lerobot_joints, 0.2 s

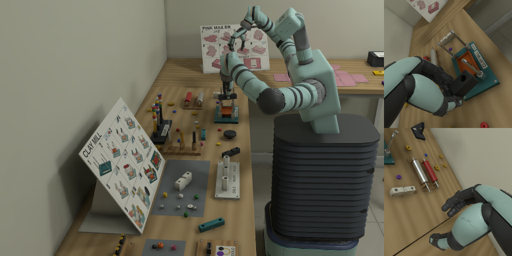R joints 9 93 53 118 144 -112 50, 400 -360 227, -1 0 -100, 91 42 0, 39, tips 12 13 104, 20 65 105, 6 65 105. L joints 95 84 -52 123 139 -77 9, 440 143 152, 0 0 -100, -24 97 0, 12, tips 14 -27 104, 20 -52 105, 7 -52 105. Torso joints 129. Base. Camera 410 1788 783, 10 -90 -43, -99 -10 -2
{"right_j1.pos": 9.2, "right_j2.pos": 93.4, "right_j3.pos": 52.9, "right_j4.pos": 117.8, "right_j5.pos": 144.4, "right_j6.pos": -111.5, "right_j7.pos": 49.6, "right_grip.pos": 48, "right_thumb_x.pos": 12.3, "right_thumb_y.pos": 13.5, "right_thumb_z.pos": 104.1, "right_index_x.pos": 20.3, "right_index_y.pos": 65.1, "right_index_z.pos": 105.1, "right_middle_x.pos": 5.6, "right_middle_y.pos": 65.2, "right_middle_z.pos": 104.8, "left_j1.pos": 95.2, "left_j2.pos": 83.7, "left_j3.pos": -52.0, "left_j4.pos": 122.7, "left_j5.pos": 138.8, "left_j6.pos": -76.6, "left_j7.pos": 9.4, "left_grip.pos": 15, "left_thumb_x.pos": 13.9, "left_thumb_y.pos": -27.2, "left_thumb_z.pos": 104.3, "left_index_x.pos": 19.9, "left_index_y.pos": -51.9, "left_index_z.pos": 105.2, "left_middle_x.pos": 6.8, "left_middle_y.pos": -51.9, "left_middle_z.pos": 104.7, "t1.pos": 129.1, "forward.pos": 0.0, "left.pos": 0.0, "turn_left.pos": 0.0}

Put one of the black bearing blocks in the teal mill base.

{"right_j1.pos": 9.1, "right_j2.pos": 93.4, "right_j3.pos": 53.0, "right_j4.pos": 117.8, "right_j5.pos": 144.5, "right_j6.pos": -111.6, "right_j7.pos": 49.5, "right_grip.pos": 49, "right_thumb_x.pos": 12.4, "right_thumb_y.pos": 13.3, "right_thumb_z.pos": 104.1, "right_index_x.pos": 20.3, "right_index_y.pos": 65.1, "right_index_z.pos": 105.0, "right_middle_x.pos": 5.7, "right_middle_y.pos": 65.3, "right_middle_z.pos": 104.8, "left_j1.pos": 97.8, "left_j2.pos": 72.8, "left_j3.pos": -53.3, "left_j4.pos": 118.9, "left_j5.pos": 138.1, "left_j6.pos": -78.6, "left_j7.pos": 7.9, "left_grip.pos": 0, "left_thumb_x.pos": 17.5, "left_thumb_y.pos": -54.5, "left_thumb_z.pos": 92.2, "left_index_x.pos": 17.8, "left_index_y.pos": -37.5, "left_index_z.pos": 99.4, "left_middle_x.pos": 4.3, "left_middle_y.pos": -38.8, "left_middle_z.pos": 98.9, "t1.pos": 129.0, "forward.pos": 0.0, "left.pos": 0.0, "turn_left.pos": 0.0}
